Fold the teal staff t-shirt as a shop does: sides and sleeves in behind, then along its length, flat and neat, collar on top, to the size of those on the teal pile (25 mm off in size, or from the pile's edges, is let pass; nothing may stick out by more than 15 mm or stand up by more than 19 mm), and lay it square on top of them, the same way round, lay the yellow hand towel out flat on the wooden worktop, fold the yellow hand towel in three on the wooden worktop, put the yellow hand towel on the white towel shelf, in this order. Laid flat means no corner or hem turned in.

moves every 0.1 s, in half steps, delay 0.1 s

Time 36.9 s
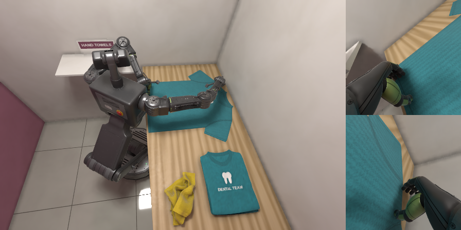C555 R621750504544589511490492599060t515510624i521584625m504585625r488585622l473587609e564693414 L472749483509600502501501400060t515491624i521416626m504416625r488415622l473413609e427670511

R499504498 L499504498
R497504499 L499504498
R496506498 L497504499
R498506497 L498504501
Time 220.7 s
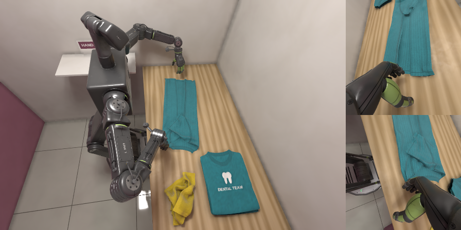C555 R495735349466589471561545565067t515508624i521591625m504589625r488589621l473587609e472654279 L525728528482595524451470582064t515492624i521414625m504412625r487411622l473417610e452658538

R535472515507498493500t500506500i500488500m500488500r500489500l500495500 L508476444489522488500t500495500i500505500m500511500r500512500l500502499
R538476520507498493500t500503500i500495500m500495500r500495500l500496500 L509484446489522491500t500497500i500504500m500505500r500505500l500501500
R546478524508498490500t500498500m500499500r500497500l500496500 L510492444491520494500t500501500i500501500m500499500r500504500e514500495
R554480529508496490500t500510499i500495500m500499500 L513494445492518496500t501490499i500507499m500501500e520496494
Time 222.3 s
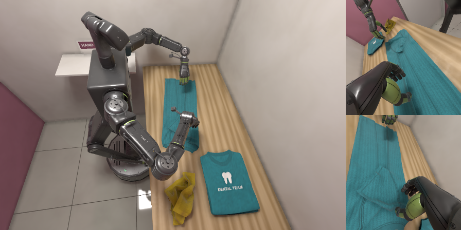C555 R545723385491599489562514578046t515517624i521577625m504578625r488579621l472580609e507660301 L535724485499600507498493600046t515484624i521422625m504423625r487422622l473420610e468662531

R547500555505498497500 L503500469497510499500
R546500556504498495500 L503500469497510499500
R543500560504498495500e538504556 L501500470497510499500
R542500561505498497500 L502502472497510499500
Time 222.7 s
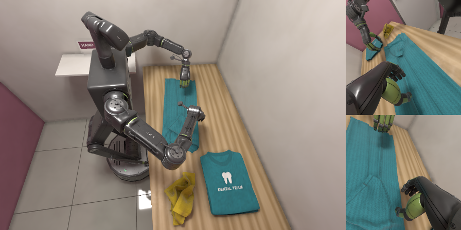C555 R555724398494599492560511579046t515517624i521577625m504578625r488579621l472580609e515662313 L536725479500600505506495600046t515484624i521422625m504423625r487422622l473420610e472663528

R542500561505500497500 L502502472498510501500
R540502562504500495500 L501502473498510501500
R540502565505498494500 L502502474497510499500
R538502566505498494500 L501504477496510501500
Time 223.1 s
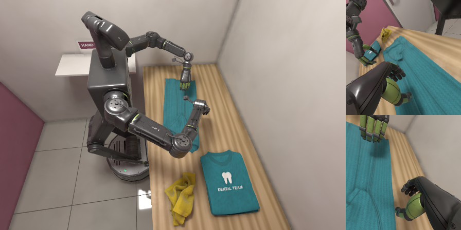C555 R565725412496600495560507580046t515517624i521577625m504578625r488579621l472580609e522664326 L536726473500600504513496599046t515484624i521422625m504423625r487422622l473420610e476665525

R536504567504498495500 L500506478496510501500
R536506570505498497500 L499506481497510499500
R532508572505498497500e515506575 L500504483497510499500
R531508571504498495500 L500504486497510499500
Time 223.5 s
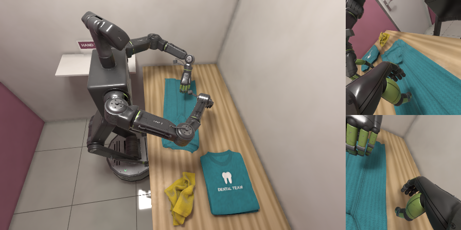C555 R574727430498600498558502581046t515517624i521577625m504578625r488579621l472580609e526666342 L537728468500600500522500598046t515484624i521422625m504423625r487422622l473420610e479667522

R527506564504498495500 L498506487498508501500
R520506554505500497500 L499504488498508501500
R514506539 L500502493
R509504528502500496500 L498500494499504498500e508496494
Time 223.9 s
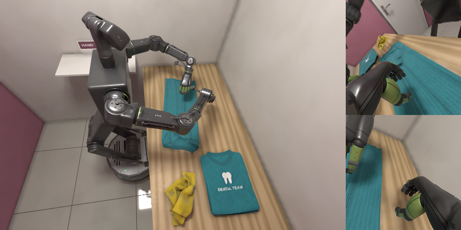C555 R579729441500600500558500581046t515517624i521577625m504578625r488579621l472580609e527668355 L537729467499600499526501596046t515484624i521422625m504423625r487422622l473420610e481668520

R503500512
hold
hold
hold
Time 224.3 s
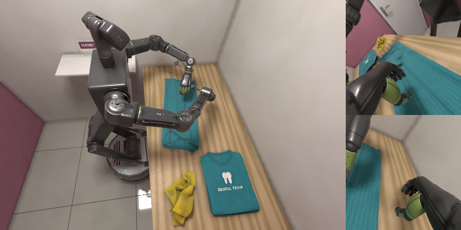C555 R580729442501600501558499581046t515517624i521577625m504578625r488579621l472580609e526669357 L537729466500600499527501596046t515484624i521422625m504423625r487422622l473420610e481667520

hold
R497498499
B501500503
B503498514
B505496529
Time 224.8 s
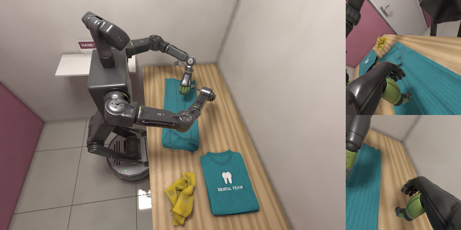C555 R580729443501600501558499582046t515517624i521577625m504578625r488579621l472580609e528669359 L537729467500600499527501596046t515484624i521422625m504423625r487422622l473420610e480667521

B508495543
B511494555
B513492564
B514491569
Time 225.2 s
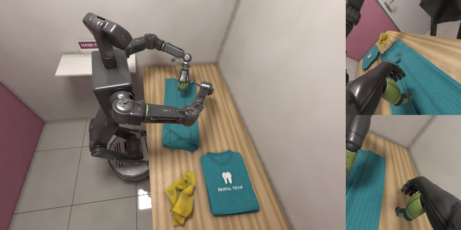C555 R577729462501600501545499589046t515517624i521577625m504578625r488579621l472580609e539669374 L532729480500600499513501599046t515484624i521422625m504423625r487422622l473420610e466667526

B514492571
B514492570
B513492565
B512493557
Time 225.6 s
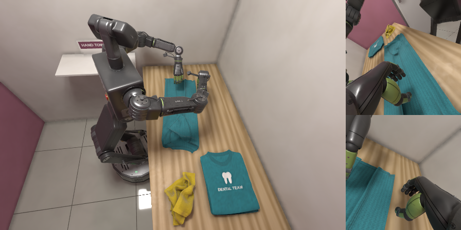C555 R568729494501600501523499597046t515517624i521577625m504578625r488579621l472580609e550669395 L519729500500600499489501599046t515484624i521422625m504423625r487422622l473420610e447667529

B509495547
B506496534
B503498518
hold
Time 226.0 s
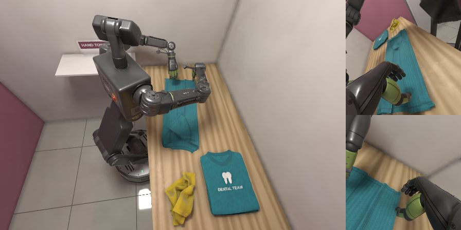C555 R561729507501600501512499599046t515517624i521577625m504578625r488579621l472580609e554669407 L512729508501600499478501598046t515484624i521422625m504423625r487422622l473420610e437667529

hold
hold
hold
hold
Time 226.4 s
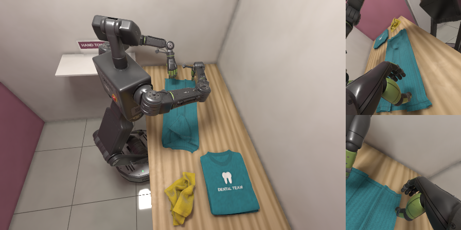C555 R561729506501600501513499599046t515517624i521577625m504578625r488579621l472580609e554669407 L512729508501600499478501598046t515484624i521422625m504423625r487422622l473420610e437667529

R500506500 L500506500
R501514502 L500516500
R502524503 L499526503
R505532507 L501534504
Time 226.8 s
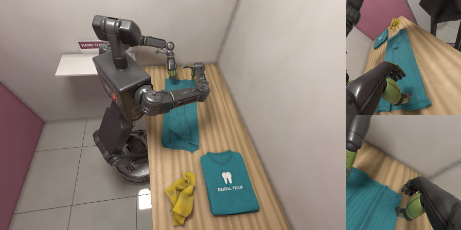C555 R561732507501600501512499599046t515517624i521577625m504578625r488579621l472580609e553671408 L512732508501600499478501598046t515484624i521422625m504423625r487422622l473420610e438669528

R504544509 L499544506
R505548511 L500548507
R504544509 L502546506
R505536507 L502538506
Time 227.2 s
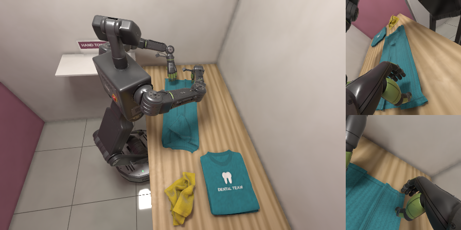C555 R562742510500600501512499599046t515517624i521577625m504578625r488579621l472580609e547676413 L512742510500600499478501598046t515484624i521422625m504423625r487422622l473420610e440674526

R502528503 L499526503
R501518502 L500518500
R499508498
hold
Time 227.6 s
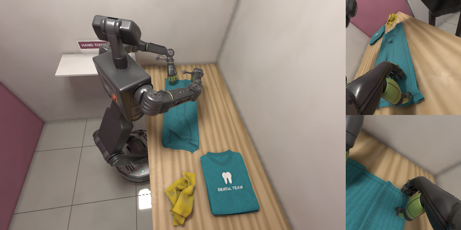C555 R563748512500600501512499599046t515517624i521577625m504578625r488579621l472580609e544679416 L513748511500600499478501598046t515484624i521422625m504423625r487422622l473420610e441677525

hold
L499498498
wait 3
R499494496
hold
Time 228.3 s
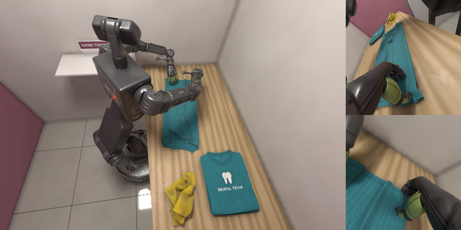C555 R563748512500600501512499599046t515517624i521577625m504578625r488579621l472580609e544679416 L513748511501600499478501598046t515484624i521422625m504423625r487422622l473420610e441677525

hold
hold
R498498497 L501498497
R498502497 L501500497
R497504495 L499504496
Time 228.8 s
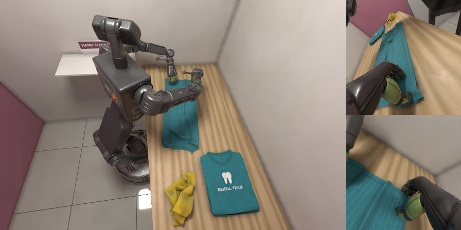C555 R563748512501600501512499599046t515517624i521577625m504578625r488579621l472580609e544679416 L513748511500600499478501598046t515484624i521422625m504423625r487422622l473420610e441677524

R497504495 L498504497
R499502496 L499504498
R499502496 L501504497
R498504497 L499504496
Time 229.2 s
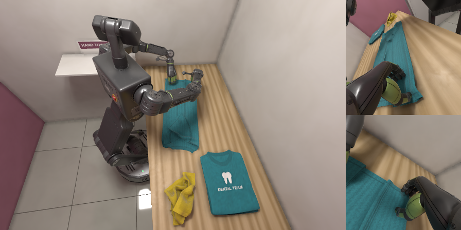C555 R563749511500600501512499599046t515517624i521577625m504578625r488579621l472580609e543680416 L513750511500600499478501598046t515484624i521422625m504423625r487422622l473420610e441678524

R498504497 L498504497
R498504497 L499504498
R498504497 L501504497
hold
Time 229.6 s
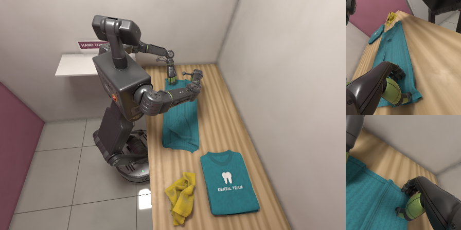C555 R563750512501600501512499599047t515516624i521577625m504578625r488578621l472580609e542680417 L513751511501600499478501598046t515484624i521422625m504423625r487422622l473420610e442678524

R499504496t500500501 L499502498
Lt500500501i501500501
Ri501500500
Lt499500501
hold
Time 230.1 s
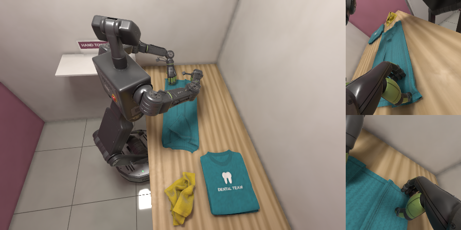C555 R563750512500600501512499599047t515516625i522577625m504578625r488578621l472580609e542680418 L513751511501600499478501598046t515484625i521423626m504423625r487422622l473420610e442678524

Rt501501500 Lt499500500m501499501
L499504498
R498506494498500501500
hold
Ri499500501 L498504497
L498506497i499500499
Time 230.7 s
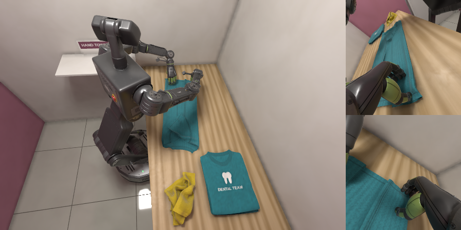C555 R563750512500600500512500599046t515517625i521577625m504578625r488578621l472580609e541680418 L513751511501600499478501598046t515484625i522423626m505423625r487422622l473420610e442678524

R499506496498500501500 Lt499500499m499499500
L498504497
hold
Ri500501499 L499504498
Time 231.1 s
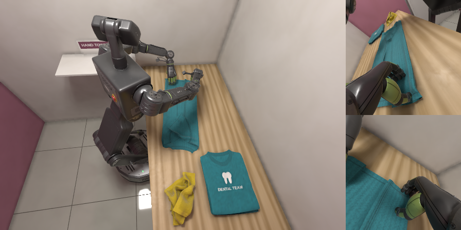C555 R563750512499600499512501599046t515516625i521577626m504578625r488578621l472580609e540680419 L513751511501600499478501598046t515484624i521423625m504423625r487422622l473420610e442678524

Rt501500499
hold
Li500500501
Rt501501500 Lt499499501m500498501
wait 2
R498506494t501506500i500498500m500499500r500494500l500495500 Lt500495500i500503500m500501500r500507500l500507500
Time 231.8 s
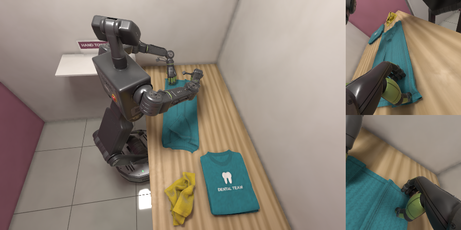C555 R563750512500600499512501599047t515516624i521577625m504578625r488578621l472580609e540680419 L513751511501600499478501598046t515484625i521423626m504423625r487422622l473420610e442678524

Rt501518497i500491499m500495499 L499506498t501486497i500508498m500504499
Rt503530493i500485498m500492498 Lt502477495i500513498m500507499
R499508496t503529492i500485497m500491498r500497500l500497500 Lt501483496i500510498r500504500l500503500
Rt502520494i500488498m500492499r500495500l500495500 Lt501488498i500508499m500505500r500504500l500504500
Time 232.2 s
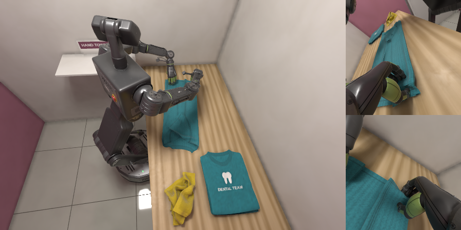C555 R563751512499600499512501599015t517539619i521566624m504570623r488573621l472575609e540680419 L513751511501600499478501598020t516466621i521432624m504429624r487429622l473427610e442679523

Rt500504500i500494499r500493500l500493500 L496504498t500499500m500504500r500505500l500505500
R498506494t499497502i500497500m500497501r500493500l500493500 Lt500503502i500502501m500502501r500504500l500505500
Rt499495503i500498500r500494500l500494500 L497506499t499505502m500501501r500504500l500504500
R499508491t499493503i500499501 Lt499505502i500500501r500503500l500503500
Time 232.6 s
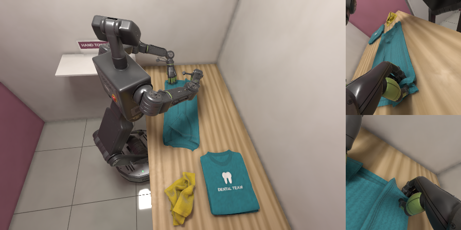C555 R563751512500600500512500599012t516538621i521564624m504565624r488564622l472566609e540680419 L513751511501600499478502598018t516466622i521435625m504432624r487435622l473433610e442679523

Rt499493503i500500501m500500501r500497500l500497500 Lm500501500r500503500l500503500
Rt499494502i500501501m500501501r500499500l500499500 Lt500504501l500501500
Rt499491502i500504501m500503501r500503500l500504500 Lt500506501i500497500m500499500r500497500l500497500
Rt499487502i500506501m500505501r500508500l500508500 Lt500509502i500494501m500497501r500493500l500493500
Rt499487502i500507501m500506501r500509500l500509500 Lt500509502m500496501r500492500l500492499
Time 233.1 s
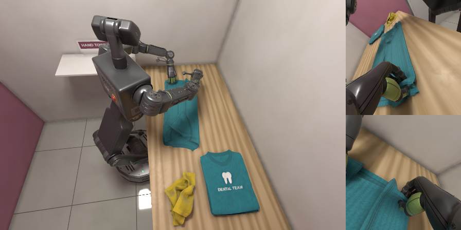C555 R563751512500600500512500599016t516535622i521565625m504566624r488564622l472566609e540680419 L513751511501600499478502598021t515469623i521435624m504432624r487435622l473433610e442679523

Rt499487502i500507501m500505501 Lt500510501i500493501m500496501
Rt500488502i500506501m500504501 Lt500509501m500496501
R500510493t500489502i500506501m500503501 L497506499t500509501i501494501l500499500
Rt500489502m500503501 Lt500507501i501495501m500497501
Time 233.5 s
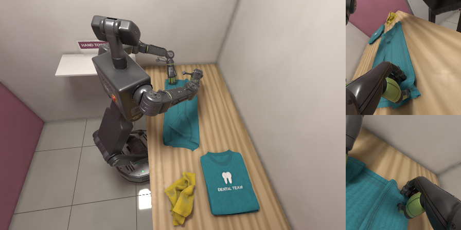C555 R563751512500600500512500599030t515526624i521570625m504571625r488572622l472574609e540680420 L513751511501600499478501598031t515476624i521430625m504429625r487429622l472426609e442679523

R499510491t500500501i500499500m500499500r500493500l500494500 Lt500497500i500501500m500500501r500506500l500506500
R499508491t501509499i500494499m500497499 Lt501488498i500506499m500503500
Rt502517496i500490498m500495498 Lt502479495i499510498m500505499
Rt502519495i500490498m500495499l500498500 Lt502477493i500512497m500506498
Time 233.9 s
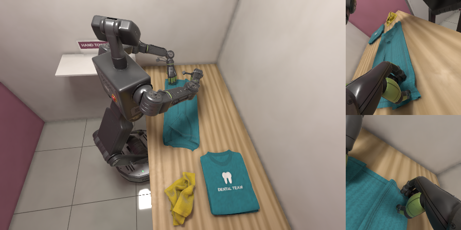C555 R563750512500600499512501599029t515526624i521569625m504570625r488566622l472569609e540680419 L513751511501600499478501598026t515472624i521432625m504430625r487434622l472431609e442679523

Rt502521493i500489497m500494499r500498500l500498500 Lt502479492i500512497m500507498r500502500l500502500
Rt501513496l500497500 Lt501489496i500508498m500505499r500503500l500503500
R498506494t501513495i500490497m500495499r500497500 Lt501492498i499508498m500504500
R499508491t501511496r500497500l501497500 L496506501r500503500l500503500
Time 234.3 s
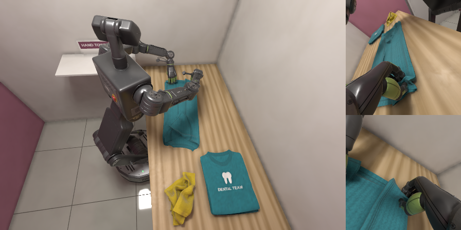C555 R563751512500600500512500599008t516541620i521563624m504564624r488564622l472566609e540680419 L513752511501600499478502598004t516456619i521438624m504436623r487436622l472434609e442679523

Rt501507498i500492499l501497500 L497506499501500502500t501497500i500506499l500503500
Rt500503499i500494499m500499500r500498500 L497506499t500501501i500505499m500502500r500503500l500503500
Rt501508497i499491498m500497500r500497500l500498500
Rt501508498l500498500 Li500504499r500502500l500502500
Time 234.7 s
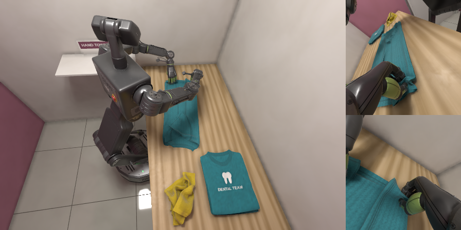C555 R563751512500600500512500599007t516541621i521562624m504562624r488561622l473562609e540680419 L513752511501600498478502598005t516458621i521439624m504438624r487440622l472438609e442679523

Rt502516493i499487496m501495499 Lt501492497i500508498m500503500
Rt502520491i499485495m501494498 Lt502484493i500512497m500506499r500501500
R500510493t504528485i499480493m501491497r500498500l500499500 Lt504474486i499518493m501509497r500501500
Rt504529483i499479491m500491496 Lt504472484i499520492m501510496r500502500l500501500
Rt505530482i500478491m500490496r500497499l500498500 Lt505471483i499521491m501510496r500503500l500502500
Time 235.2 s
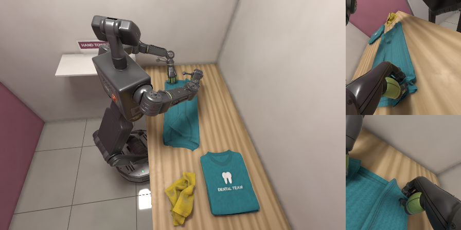C555 R563751512499600500512500599004t515542621i519562624m504560624r488559622l473561609e540681419 L513751511501600498478502598001t516456620i521440624m504440624r487441622l472439609e442679523

R500508493t505530482
Rt505530482i501477491 L496508501t504471482i498522491m500510496l500502500
Rt504531482m501490496r500498500l500499500 Lm500511496r500503499
Lt503470482l500502500
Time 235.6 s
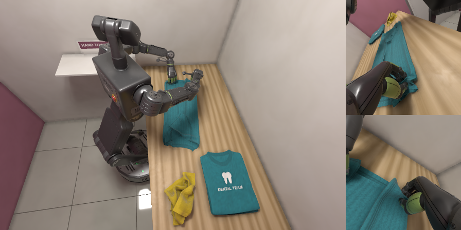C555 R563751512499600500512500599003t516543621i520561625m504560624r488558622l473559609e540680419 L513751511501600498478502598000t518456621i529442624m504440624r487442622l472442609e442679523

Ri499476491m500489496r500497500l500499500 Li491519492m500512496
Ri500476490l500499500 Lt503468481i490519492r501503500
Rt505532481l500499500 Lm500512495l501501500
Ri502475490l500498500 Li492521491m501512495r500503500l501501500
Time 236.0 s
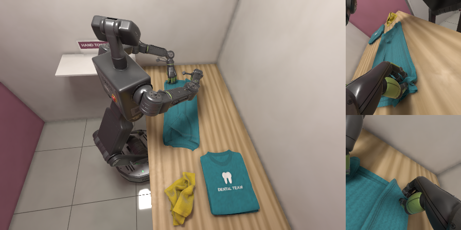C555 R563751512500600500512500599002t515543621i515561625m503559624r488556622l473558609e540680419 L513751511501600498478502598000t516455621i524441625m504440625r488444622l472443609e442679523

Rm502490496r500498500 Li495523490m501513495r500503499l500502500
hold
Rt505533480m501489495 Lt504467480
Ri502475489 Li498524489
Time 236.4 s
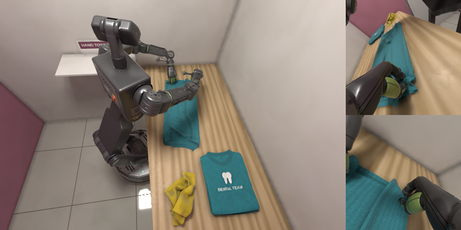C555 R563751512500600500512500599002t516543621i518561625m504559625r487555622l473556609e540680419 L513751511500600498479502598000t514456621i520441625m504441625r487445622l472445609e442679523

hold
Rr500498499
hold
R499506491m501489495 L497508499
R499498488 L497500495
R500490483 L498490489
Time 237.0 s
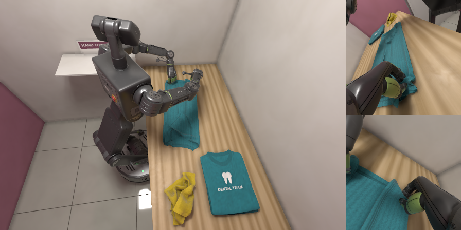C555 R563750512500600500512500599002t516543621i517561625m504558624r487555622l473556609e541680418 L513751511500600498478502598000t515456621i521441625m504441625r487445622l472445609e442679523

R500476476l500499500 L496476481
R500464468i503474489 L498464472m501513494r500503500
R498454462 L498454462
R497452456t505534480 L498452458
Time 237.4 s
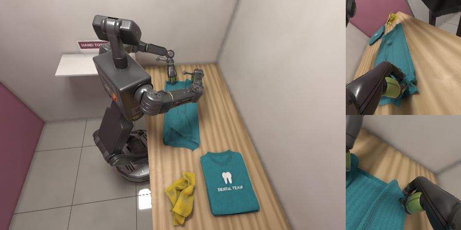C555 R563744506500600499513501599002t517543621i519561626m504558624r487554622l472555609e550677409 L513745506500600499479501598000t515456621i521441626m504441625r487446623l472445609e439676525

R497454453m500489495 L498454455
R499456452 L500456454
R499456452m500488495 L500456454e502480506
R500454454i500473488m501488495e528472456 L500454454e503478505
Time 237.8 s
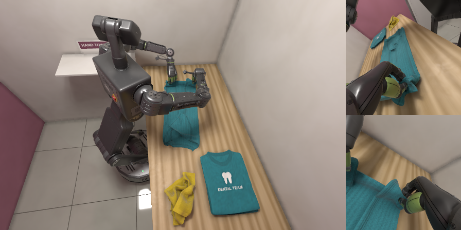C555 R563736497500600499513501599002t517543622i520562626m503558625r487554622l472555609e558673397 L513736497500600499478501598000t515456621i521441626m504441625r487447623l472445609e438672527

R498454455r500498500 L497454453e505482504
R498454455t504534479l500499500 L498454455
R498456455 L498456455
R500456457 L500456457
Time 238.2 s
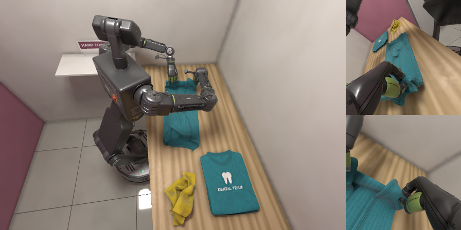C555 R563726488500600500513500599002t517543622i520562626m504558625r487553622l472555609e563667387 L512726488500600499478501598000t515456621i521441626m504441625r487447623l472445609e438668528

R498462462 L500462461
R497468468 L499468467
R499476477 L498476475
R499482484 L499484484
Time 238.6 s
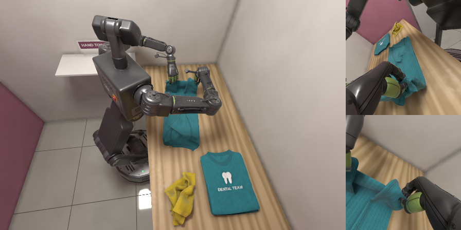C555 R563718480500600500513500599002t517543622i520562626m504558625r487553622l472554609e565664380 L512718480500600499479501598000t515456621i521441626m504441625r487447623l472445609e440666528

L499492491
R498496497 L498496497
hold
hold
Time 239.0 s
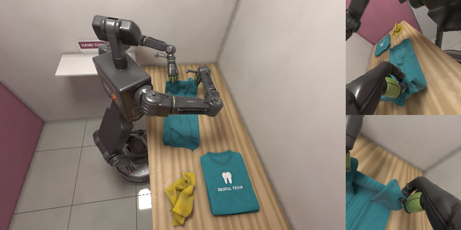C555 R563717479500600499512501599002t517543622i520562626m504558625r487553622l472554609e565664379 L513718479500600499479501598000t515456621i521441626m504441625r487447623l472445609e440666528

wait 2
R497500499
R498500501
Ll500501500
hold
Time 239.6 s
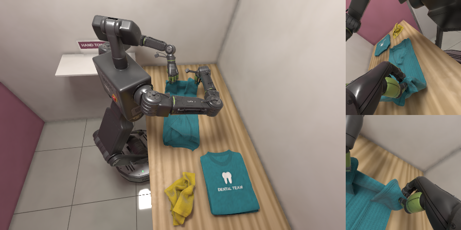C555 R563717479500600499512501599002t517543622i520562626m504558625r487553622l472554609e565664379 L512718479500600499479501598000t515456621i521441626m504441625r487447623l472445609e440666528

hold
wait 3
R498486494 L498486494
R498472487 L498472487
R498458479 L498458479e508480502
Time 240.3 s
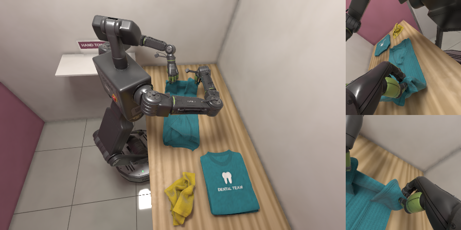C555 R563715478500600499512501599002t517543622i520562626m504558625r487553622l472554609e565663378 L512716478500600499478501598000t515456621i521441626m504441625r487447623l472446609e440665528

R499448474 L498450472e511472502
R501440466 L498442465
R499436460 L499438460
R500438457501500502500 L500440454
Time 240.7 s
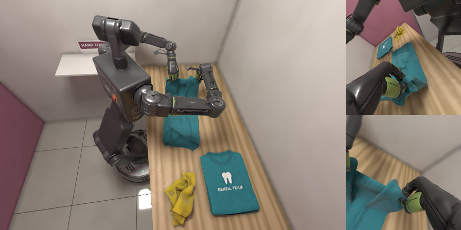C555 R563704472500600500512500599002t517543622i520562626m504558625r487553622l472554609e567657371 L512705472500600499479501598000t515456621i521441626m504441625r487447623l472446609e443658528

R498446455e502474457 L498446451
R498454451e501472458 L498454451499498498500
R499460450 L498462448
R498470448 L497470446
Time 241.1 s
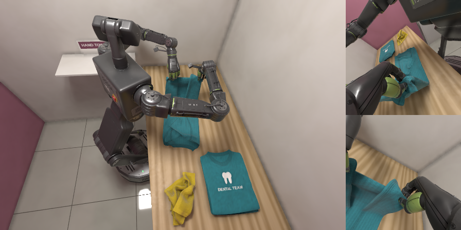C555 R563693462500600500512500599002t517543622i520562626m504558625r487553622l472554609e567652361 L513694461500600499478501598000t515456621i521441626m504441625r487447623l472446609e449654527

R497476446 L499476445e533478487
R498486443 L498488443
R498494441 L497494442
R497496439e484496438 L498496436
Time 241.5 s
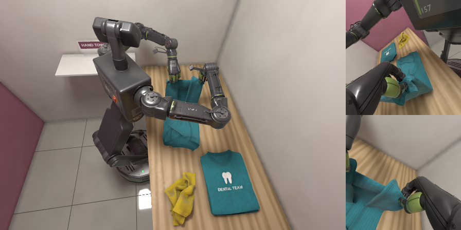C555 R563689450500600500512500599002t517543622i520562626m504558625r487553622l472554609e565652349 L512690449500600499478501598000t515456621i521441626m504441625r487447623l472446609e456650523

R498502436e482492438 L496502435
R498508441 L497508439
R496516445 L496516445
R497522449 L497524449
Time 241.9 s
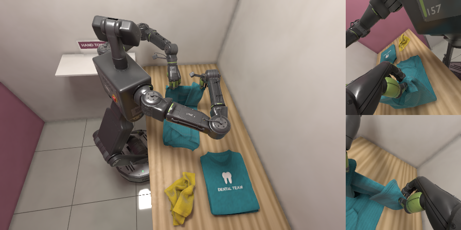C555 R563691436500600500512500599002t517543622i520562626m504558625r487553622l472554609e560651336 L513691435500600499478501598000t515456621i521441626m504441625r487447623l472446609e464649518

R498532451 L496534452
R496542452 L497540453499500498500
R497548453 L497546453
R496552455 L497552453
